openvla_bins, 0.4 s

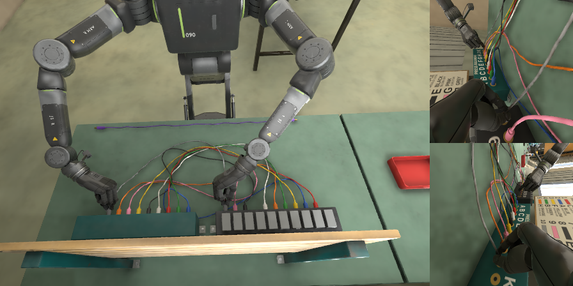R -363 219 750, 7 97 25, 100 -7 -1, 0, tips 17 39 125, 17 53 126, 6 43 74, -10 40 66, -22 39 60. L 33 203 743, 0 97 25, 100 0 0, 0, tips 18 -38 125, 21 -51 126, 7 -43 69, -10 -40 61, -21 -40 56. Base. Camera 809, -3 -50 -87

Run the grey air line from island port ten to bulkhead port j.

128 129 127 128 129 128 0 129 138 125 130 118 124 128 128 124 128 128 124 129 128 126 128 129 128 128 128 128 0 128 128 128 128 128 128 128 128 124 128 128 126 127 128 126 128 128 128
